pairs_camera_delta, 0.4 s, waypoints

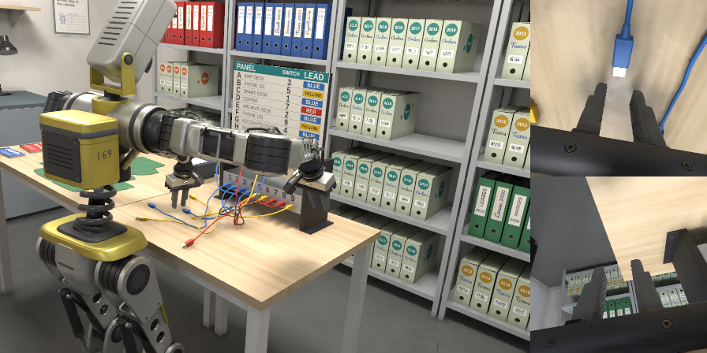R 161 81 1323, 27 73 63, -76 -24 60, 29. L -321 101 1696, -20 88 44, -75 15 -64, 28. Base. Camera 647, 7 -95 -30

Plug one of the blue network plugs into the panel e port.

R: position x=+0 y=+0 z=+0 | L: position x=+9 y=-49 z=-21
